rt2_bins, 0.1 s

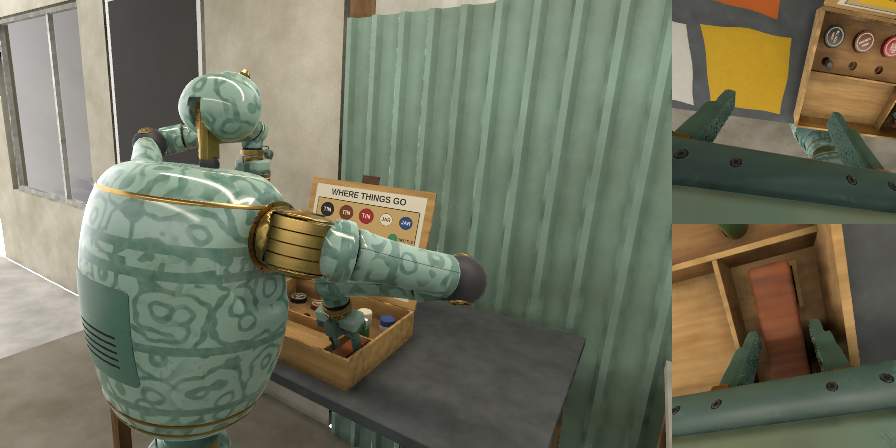R 356 -137 52, 35 2 -94, 5 -100 0, 53. L 453 312 347, 0 0 -100, -3 -100 0, 102. Base. Camera -440 -707 599, 77 60 -23, 62 -78 4

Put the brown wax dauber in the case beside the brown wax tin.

0 128 128 134 128 128 128 131 132 132 122 128 128 123 37 128 128 128
